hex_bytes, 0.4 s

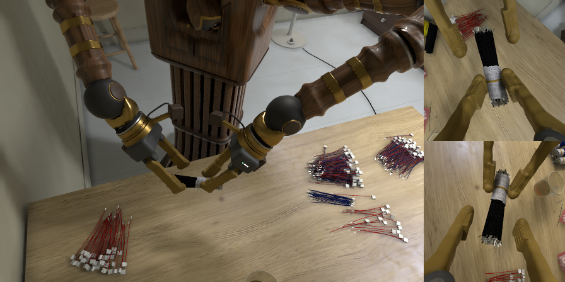R -42 512 336, 61 76 -24, -6 -25 -97, 59. L 23 519 329, -61 78 -16, 6 25 96, 22. Camera 639, 4 77 64, 100 -5 0

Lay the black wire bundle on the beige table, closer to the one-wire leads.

7F380383B7FF802809CD0800800800800800800FF1
